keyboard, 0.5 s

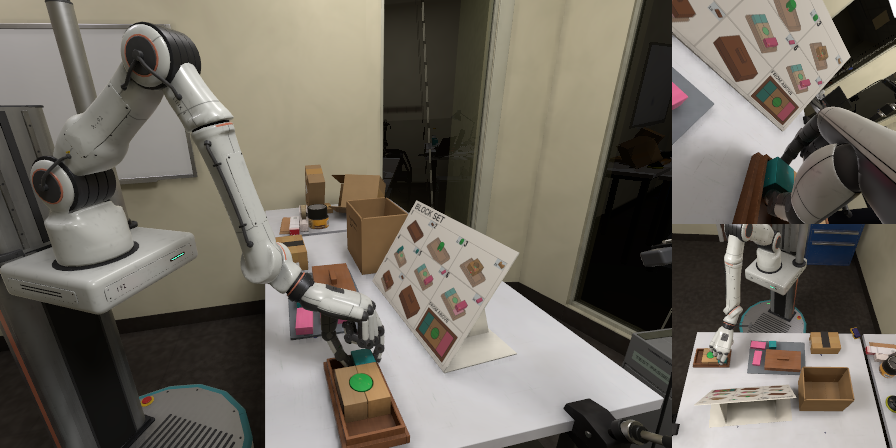R 37 510 571, 23 94 -26, 97 -22 7, 23, tips 22 36 176, 22 97 177, 9 64 89, -14 60 80, -31 59 72. Camera 1295, -1 34 94, 100 4 0

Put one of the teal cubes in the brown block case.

> f1 z2 thumb -1 -17 4 index -2 17 4
